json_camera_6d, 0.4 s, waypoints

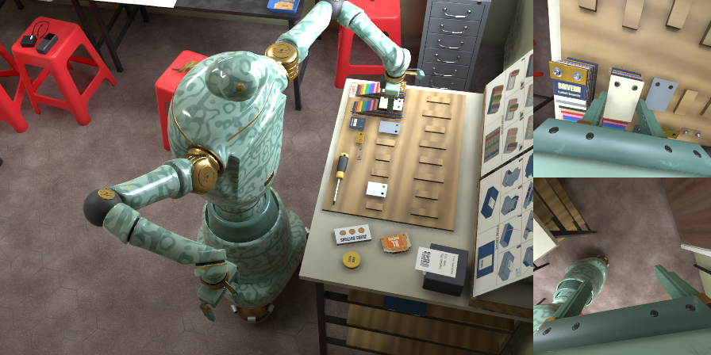R -113 320 1595, 9 57 82, -51 73 -45, 110. L 444 -269 2141, 9 57 82, -25 81 -53, 51. Base. Camera 1701, -9 -57 -82
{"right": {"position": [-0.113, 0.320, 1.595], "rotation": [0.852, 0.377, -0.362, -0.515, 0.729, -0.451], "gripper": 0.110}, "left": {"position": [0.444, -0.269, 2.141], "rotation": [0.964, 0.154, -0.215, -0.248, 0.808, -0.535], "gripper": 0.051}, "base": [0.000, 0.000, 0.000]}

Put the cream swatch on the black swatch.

{"right": {"position": [-0.113, 0.320, 1.595], "rotation": [0.852, 0.377, -0.363, -0.515, 0.729, -0.451], "gripper": 0.110}, "left": {"position": [0.445, -0.265, 2.146], "rotation": [0.967, 0.147, -0.210, -0.240, 0.809, -0.537], "gripper": 0.062}, "base": [0.000, 0.000, 0.000]}
